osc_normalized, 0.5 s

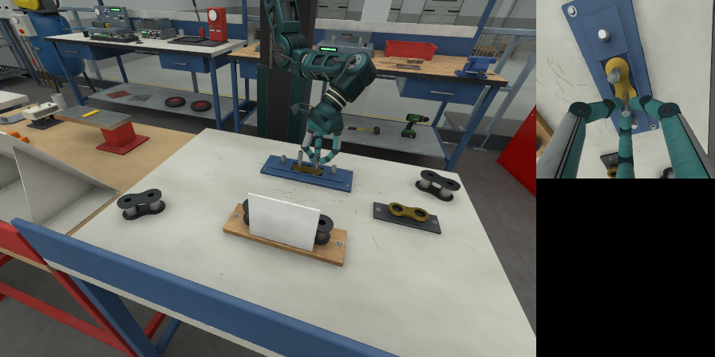R 330 321 67, -1 -3 -100, -79 61 -1, 13, tips 0 -14 152, 13 8 152, -13 7 152. Base. Camera 927 468 441, -71 -36 -61, -47 88 2

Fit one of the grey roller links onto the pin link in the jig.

[0.178, -0.148, 0.301, -0.017, 0.021, -0.030, 0.14, 0.000, -0.168, 0.007, 0.150, 0.084, 0.001, -0.142, 0.081, 0.006, 0.000, 0.000, 0.000]
